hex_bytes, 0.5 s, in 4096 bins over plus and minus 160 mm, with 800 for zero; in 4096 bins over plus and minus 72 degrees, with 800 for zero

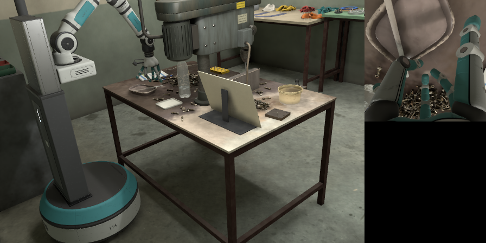R -254 660 2098, 0 100 0, 63 0 78, 25, tips 0 -21 146, 106 -35 136, 12 17 147, -12 17 147, -111 -36 131. Base. Camera 728, -4 42 91, 100 9 0

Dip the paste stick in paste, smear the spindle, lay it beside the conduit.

6FF5267767FB8032C0D6D800800800800800800800800800800800800800800800800800800
